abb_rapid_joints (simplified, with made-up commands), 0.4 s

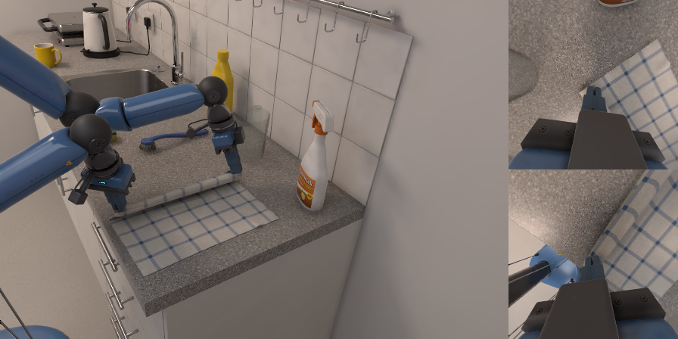R joints -41 31 83 13 -103 -46, 470 193 54, -1 28 -96, 100 3 0, 2. L joints 20 42 65 5 -89 -17, 696 420 57, 30 2 -95, 4 -100 -1, 2. Torso joints 709. Camera 879 -470 631, -12 84 -53, 98 19 7
T_ROB_R: MoveAbsJ [-41.5,31.0,83.4,13.0,-103.4,-45.8], v10, fine, tool0;
T_ROB_R: g_MoveTo 2.0;
T_ROB_L: MoveAbsJ [20.2,41.6,64.6,5.2,-89.2,-17.5], v10, fine, tool0;
T_ROB_L: g_MoveTo 1.7;
Set_torso [708.6];

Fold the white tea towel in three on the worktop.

T_ROB_R: MoveAbsJ [-39.0,30.6,79.5,12.7,-100.1,-49.2], v100, fine, tool0;
T_ROB_R: g_MoveTo 4.7;
T_ROB_L: MoveAbsJ [17.8,42.1,58.5,4.7,-82.3,-15.7], v100, fine, tool0;
T_ROB_L: g_MoveTo 0.0;
